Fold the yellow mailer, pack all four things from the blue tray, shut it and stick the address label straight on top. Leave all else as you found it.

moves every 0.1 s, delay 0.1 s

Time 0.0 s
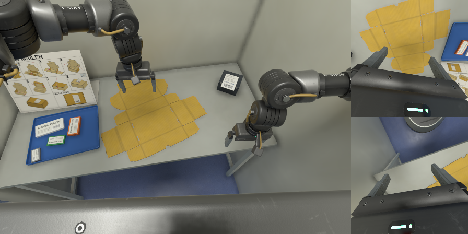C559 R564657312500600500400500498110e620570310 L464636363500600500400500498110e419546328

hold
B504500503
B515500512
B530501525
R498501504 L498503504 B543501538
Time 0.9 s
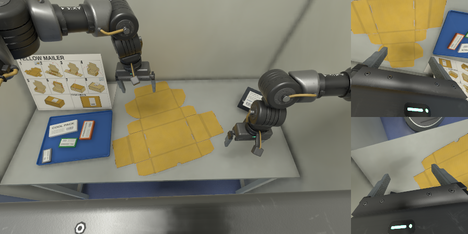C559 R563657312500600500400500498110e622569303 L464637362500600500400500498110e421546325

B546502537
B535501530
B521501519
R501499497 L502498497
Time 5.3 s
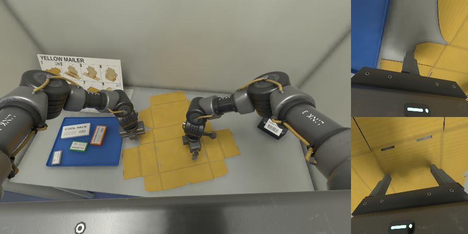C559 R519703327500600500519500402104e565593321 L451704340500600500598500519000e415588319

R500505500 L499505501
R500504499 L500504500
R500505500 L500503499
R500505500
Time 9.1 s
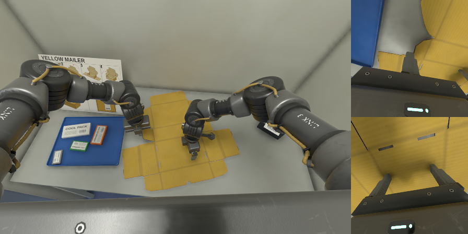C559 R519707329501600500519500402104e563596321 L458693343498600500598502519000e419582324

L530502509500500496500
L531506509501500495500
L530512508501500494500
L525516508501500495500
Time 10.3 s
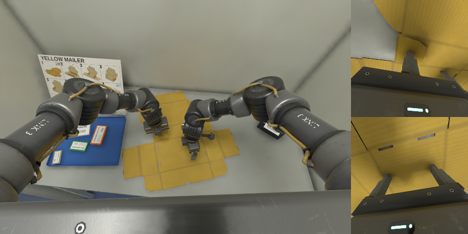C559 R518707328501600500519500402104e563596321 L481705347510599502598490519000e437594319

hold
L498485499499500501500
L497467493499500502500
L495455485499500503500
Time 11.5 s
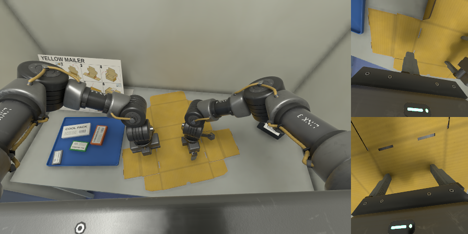C559 R518707328501600500519500402104e563597321 L470684313503600501598497520000e417584323

L482504444
L484519456499500501500
L485537470
L490553485499500501500
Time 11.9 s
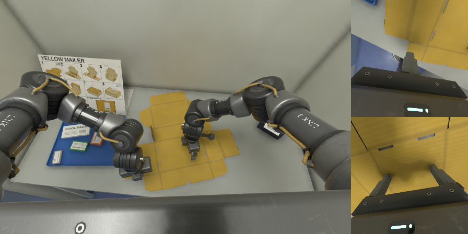C559 R518707328501600500519500402104e563596321 L463686291501600501598499520000e414591319

L496556496
L500539502e495526481
L500518503e493515487
L500506503
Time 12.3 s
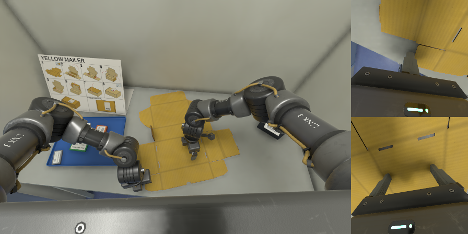C559 R518707328501600500519500402104e563596321 L461706286500600500598500520000e412604310

L500504502
L503503503
L505501503
L507501503
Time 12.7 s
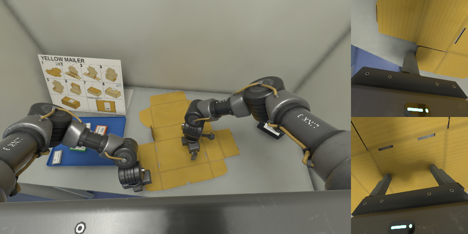C559 R518707328501600500519500402104e563596321 L461708286500600500598500520000e411606308

L506501503
L504501503
L504501503
L504498503
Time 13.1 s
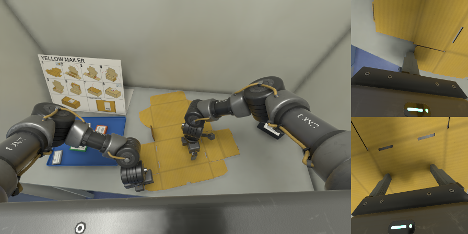C559 R519707328501600500519500402104e563597321 L463707287499600500598501520000e413607309

L504494503
L506489504
L507487504
L509485504
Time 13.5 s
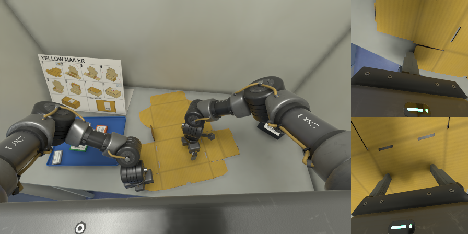C559 R519707328501600500519500402104e563596321 L463705287499600500598501520000e413606310

L512483505
L515482505
L517484506
L519486506
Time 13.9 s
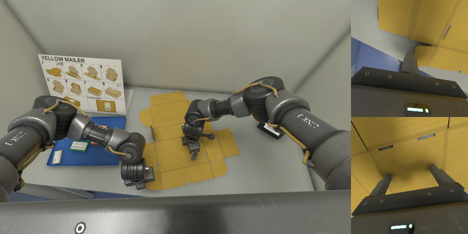C559 R519707328501600500519500402104e563597321 L465698287498600500598502520000e416603313

L522488507
L526491508500500497500
L530496509501500496500
L530500509501500496500
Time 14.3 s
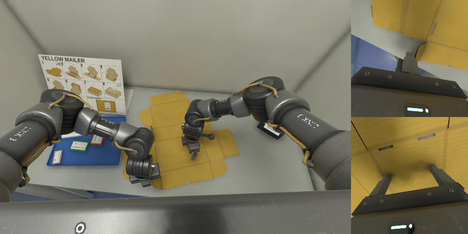C559 R519707328501600500519500402104e563597321 L472693289500600500598500520000e422600316

L531504509501500495500
L528511508501500495500
L526516507501500495500e511509495
L520521507500500496500e508510494
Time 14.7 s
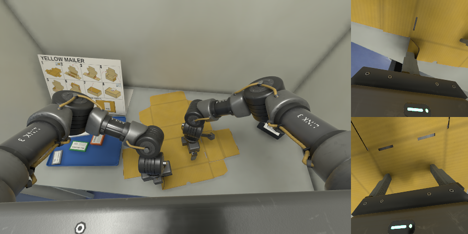C559 R518707328501600500519500402104e563596321 L484694291506600502598494520000e428602315

L515523506500500497500e505511492
L508524504500500498500e503512491
L503521503
L500514502
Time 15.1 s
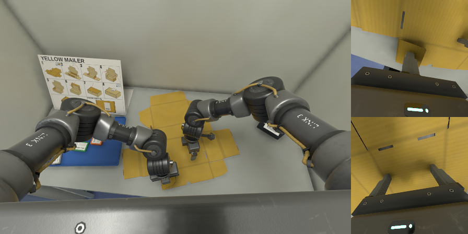C559 R518707328501600500519500402104e562597321 L491703292510600502598490520000e431606312

hold
hold
R499494500e503493504 L498484505500500501500
R499474501e509480511 L495467509499499502510
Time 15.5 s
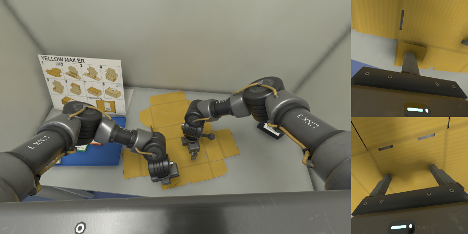C559 R518707328501600500519500402104e563597321 L491706292510599502598490519000e431608311

R503452505e517466516 L495455517499496503507
R508443508500497500478e521461516 L495456520498490504526
R516455515500481500500e519461514 L498467520498477504500
R524474522500464500460e516466511 L500481520498463503538
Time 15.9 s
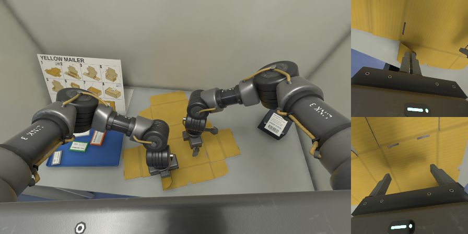C559 R520691328500600500521500402101e569585324 L490690296507600501596493526010e432598315

R530489530500454500473 L501492521498455502500e504491505
R533496535499452500464e519484502 L502497525498453501530e504490505
R535499537499452500500e520492499 L503499525498454501500e504494503
R537500536500451500469e520497498 L503499524498454501528e504498501
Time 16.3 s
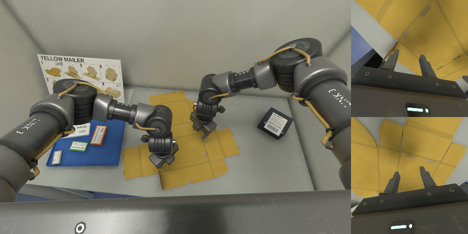C559 R530684339500600500570500428046e575574328 L490685306503600501568497573062e433594318

R536499536501451500500e517499498 L503499524499454501500e505498501
R535501535501452500478e514503497 L503502523499455502521e509494503
R532511531500457500500e505508497 L505511523500460501500e513499500
R527524525500466500500e494515497 L507520523500468501500
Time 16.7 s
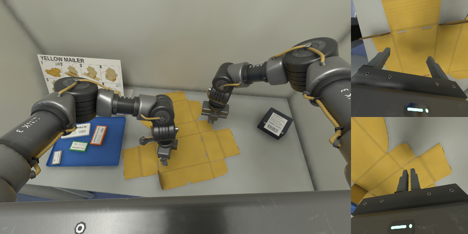C559 R545684354500600500599500487000e582573327 L491685315501600500510500600104e435593319

R520536515500479500500e490529493 L509531518500481500500
R511539507 L509535512
R506528500 L506525505
R501511500
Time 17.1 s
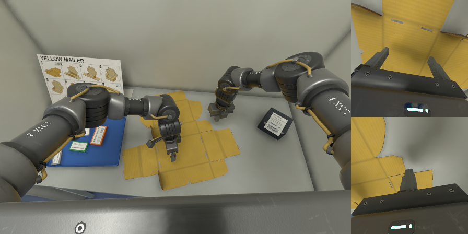C559 R554696361500600499598500520000e579583324 L495696323500600499479501598104e442597316

hold
L499500499
hold
hold
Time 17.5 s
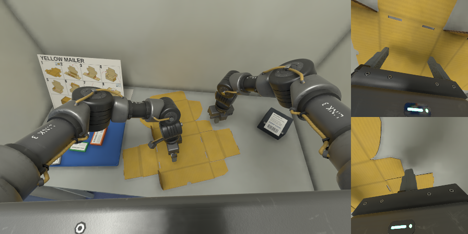C559 R554699361500600500598500520000e578586324 L496698323500600500480500598104e443599315

hold
L501500498
R500500499 L500500497
hold
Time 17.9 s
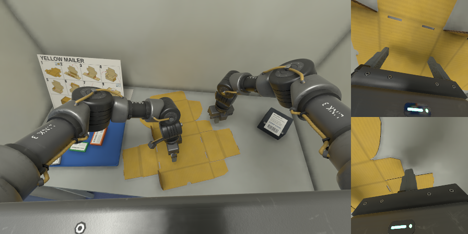C559 R554699361500600500598500520000e577586323 L495698323500600500480500598104e443599315

hold
hold
R498514501500499500500 L501514500500499500500
R496525501 L502525499
